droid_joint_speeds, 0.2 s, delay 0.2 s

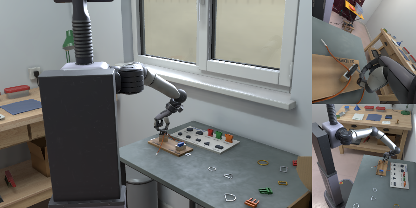R joints 87 -1 -54 68 -92 92 28, 444 -291 53, -15 0 -99, 4 100 0, 0, tips 15 32 91, 16 43 92, 5 38 53, -8 37 47. Torso joints 827. Base. Camera -1234 -214 742, 95 -3 -31, -4 -100 -2

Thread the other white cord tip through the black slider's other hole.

[0.01, -0.02, 0.00, 0.04, 0.00, 0.00, -0.02, 1.00, 0.000, 0.000, 0.000, 0.000, 0.000, 0.000, 0.000, 0.000, 0.000, 0.000, 0.000, 0.000, 0.000, 0.000, 0.000, 0.00]
